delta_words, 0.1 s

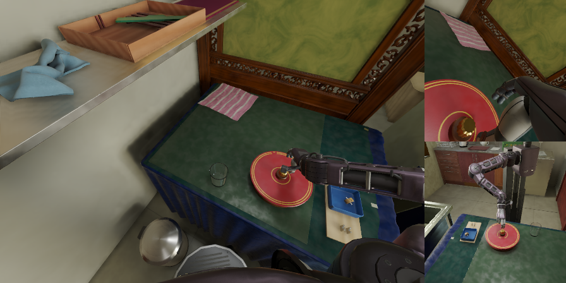R 307 552 328, 6 99 12, 21 -13 97, 56, tips 13 5 104, 20 73 105, 5 74 105, -8 34 55, -18 33 50. Base. Camera 724, 0 78 62, 100 0 0

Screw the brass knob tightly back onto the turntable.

R up 21 tipaway 3 tipright 1 open 1t500500500i500500500m500500500r499500500l500500500
